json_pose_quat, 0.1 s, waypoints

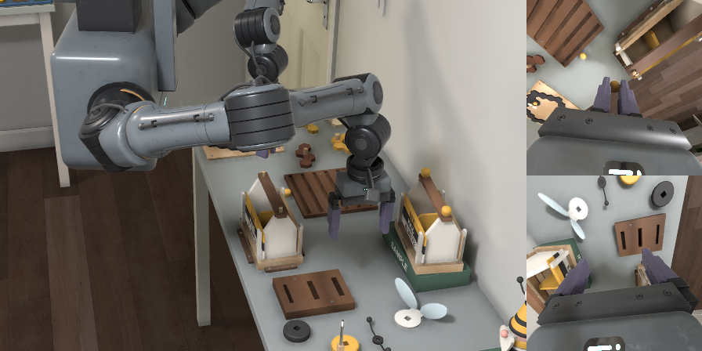R 491 -211 172, 0 0 -100, -97 -26 0, 94. L 307 71 179, 0 0 -100, -57 -82 0, 18. Base. Camera 309 -1598 1165, 0 85 -53, 100 2 2
{"right": {"position": [0.491, -0.211, 0.172], "rotation": [0.001, 0.794, -0.608, -0.002], "gripper": 0.094}, "left": {"position": [0.307, 0.071, 0.179], "rotation": [0.002, -0.955, 0.296, 0.002], "gripper": 0.018}, "base": [0.000, 0.000, 0.000]}

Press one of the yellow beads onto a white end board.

{"right": {"position": [0.490, -0.211, 0.172], "rotation": [0.001, 0.796, -0.606, 0.000]}, "left": {"position": [0.314, 0.039, 0.182], "rotation": [0.000, -0.969, 0.247, -0.001], "gripper": 0.000}}
